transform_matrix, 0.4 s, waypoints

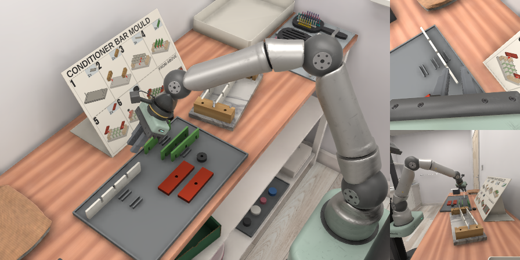R 611 274 129, 31 54 -78, 87 -50 0, 20. Camera -25 836 1062, 41 -55 -72, -80 -60 0
matrix: 0.389 0.867 0.312 0.611 0.676 -0.498 0.543 0.274 0.626 -0.001 -0.780 0.129; gripper: 0.020

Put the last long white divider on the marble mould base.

matrix: 0.081 0.995 0.065 0.609 0.769 -0.104 0.630 0.346 0.634 -0.001 -0.773 0.099
